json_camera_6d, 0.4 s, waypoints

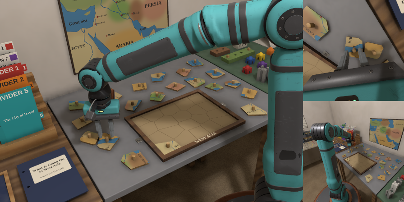R -153 109 1049, 6 84 55, -100 6 2, 28. Camera 702, -6 -83 -55
{"arm": {"position": [-0.153, 0.109, 1.049], "rotation": [0.020, 0.546, -0.838, -0.998, 0.060, 0.015], "gripper": 0.028}}

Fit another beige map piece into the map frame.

{"arm": {"position": [-0.154, 0.126, 1.063], "rotation": [0.020, 0.546, -0.838, -0.998, 0.060, 0.015], "gripper": 0.028}}
